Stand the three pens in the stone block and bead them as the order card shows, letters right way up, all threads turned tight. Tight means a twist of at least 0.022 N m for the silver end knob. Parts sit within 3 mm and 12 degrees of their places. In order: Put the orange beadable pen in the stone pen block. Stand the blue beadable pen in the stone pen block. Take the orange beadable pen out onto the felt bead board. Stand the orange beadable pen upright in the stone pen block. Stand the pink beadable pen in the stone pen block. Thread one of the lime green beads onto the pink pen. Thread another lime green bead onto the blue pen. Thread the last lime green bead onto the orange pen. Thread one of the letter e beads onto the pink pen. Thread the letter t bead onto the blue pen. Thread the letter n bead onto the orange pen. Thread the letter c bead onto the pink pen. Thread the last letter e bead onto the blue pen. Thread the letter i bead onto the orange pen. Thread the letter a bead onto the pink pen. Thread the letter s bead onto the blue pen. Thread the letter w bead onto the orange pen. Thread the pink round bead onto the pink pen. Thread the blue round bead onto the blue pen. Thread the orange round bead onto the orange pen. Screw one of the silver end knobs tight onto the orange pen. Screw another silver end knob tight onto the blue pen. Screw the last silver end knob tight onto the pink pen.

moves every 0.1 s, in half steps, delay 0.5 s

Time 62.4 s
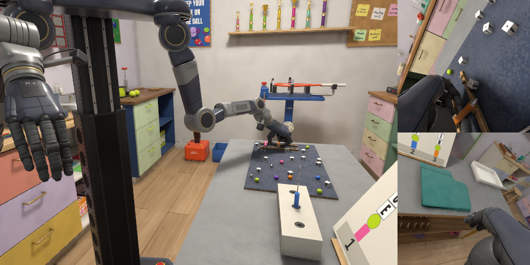C516 R435541350500600500564500424096t515488623i521606624m504606625r487607622l472604602e369548384 L588600530509593536403500524012t517472606i517434608m506457572r490460563l478460556e497554477

hold
L497484501l501500501
L497470501
L500462504495500502500
L501458507489500503500
L502462514479502505500
L502470517471502508500
L504476518469502508500
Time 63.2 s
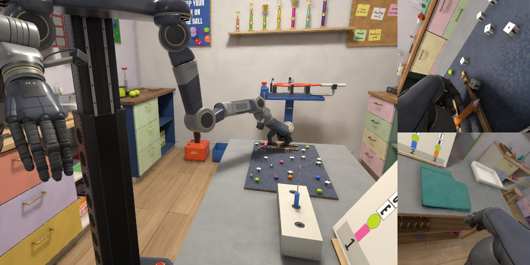C516 R435541350500600500565500424096t515488623i521606624m504606625r487607622l472604602e369548384 L588598530509593536403500524012t517472606i517433608m506457574r490460566l479461559e497554477

L502480517471502508500
L502482513477502506500
L502484510482502504500
L499488506489500503500
L497492505493500501500
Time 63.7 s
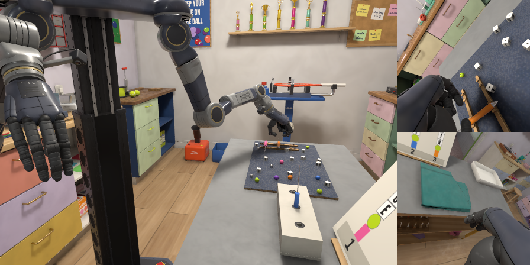C516 R435541350500600500565500424096t515488623i521606624m504606625r487607622l472604602e369548384 L589589533505598519403500525012t517472606i517433608m506457574r490460566l479461560e505551480

L498496504496500500500
L498498504497500501500
hold
hold
hold
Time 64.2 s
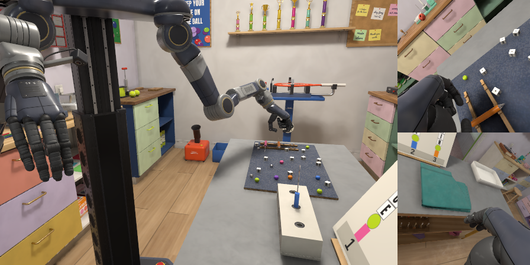C516 R436541350500600500564500424096t515488623i521606624m504606625r487607622l472604602e369548384 L589585535500600502403500526012t517472606i517433608m506457574r490460566l479461560e515545488

L498498495 B500500501
L500498487 B498502503
L503498477500502500500 B496503506
L508498468500504500500 B494505509
L509500457500506500500 B493506511
L512500447500506500500 B492508513
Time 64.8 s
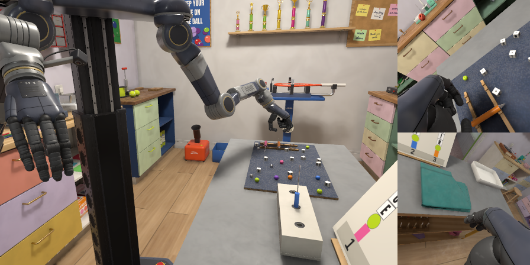C516 R436541350500600500565500424096t515488623i521606624m504606625r487607622l472604602e369548384 L589585535500600500403500526012t517472606i517433608m506457574r490460566l479461560e516544489

L514500439500506500500 B490509515
L515498433498506499500 B489510517
L514498430498508499500 B489510518
L514498430500508500500 B489509518
L516498431500506500500 B489509517
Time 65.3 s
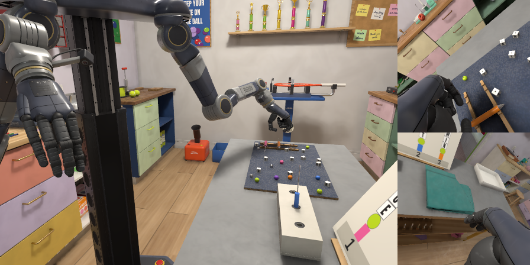C516 R439541354500600500567500426096t515488623i521606624m504606625r487607622l472604602e371548386 L589585535500600500404500526012t517472606i517433608m506457574r490460566l479461560e514546490

L512498434500506500500 B490509517
L511498440500506500500 B490509516
L511500449498506499500 B491508514
L509500457 B493506511
L506498467500502500500 B495505508
